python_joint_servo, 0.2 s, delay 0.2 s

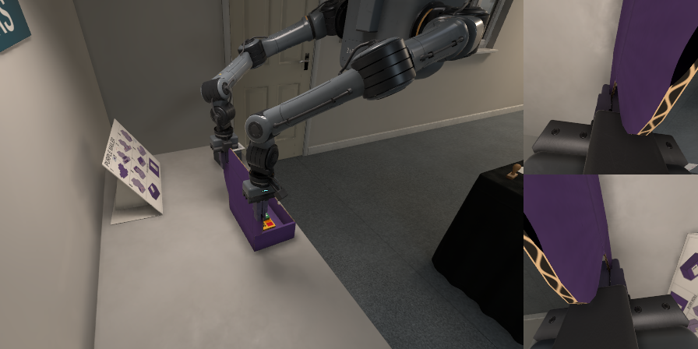R joints 66 24 -85 68 -75 -19 41, 539 -159 194, 3 0 -100, 100 0 3, 6. L joints 85 19 -123 74 -55 3 57, 540 162 195, 3 1 -100, -100 1 -3, 6. Torso joints 618. Base. Camera 818 737 760, -37 -75 -55, -90 43 2
right.servo_j([1.150, 0.410, -1.491, 1.182, -1.310, -0.334, 0.711])
right.gripper.move(0.006)
left.servo_j([1.490, 0.333, -2.141, 1.291, -0.967, 0.056, 0.999])
left.gripper.move(0.006)
torso.move(0.618)
base.move(0.000, 0.000, 0.000)

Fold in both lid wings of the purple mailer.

right.servo_j([1.145, 0.420, -1.494, 1.212, -1.313, -0.343, 0.861])
right.gripper.move(0.000)
left.servo_j([1.474, 0.359, -2.105, 1.321, -0.985, 0.018, 1.122])
left.gripper.move(0.000)
